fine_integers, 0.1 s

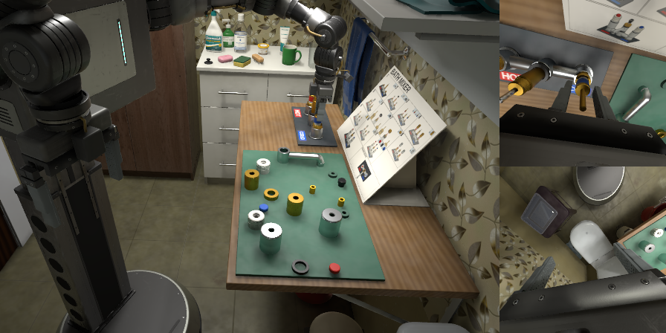R 350 -260 1210, 0 0 -100, 0 100 0, 110. L 466 620 978, 0 -1 -100, 42 -91 1, 39. Base. Camera 740 -531 1561, -34 74 -58, 90 44 4
35034,-25959,121021,-11,-31408,-4,11000,46604,61996,97827,30608,6805,48,3894,0,0,0

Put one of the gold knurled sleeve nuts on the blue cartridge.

35038,-25975,121008,-11,-31409,-7,11000,46439,61768,98705,30612,6809,47,3894,0,0,4
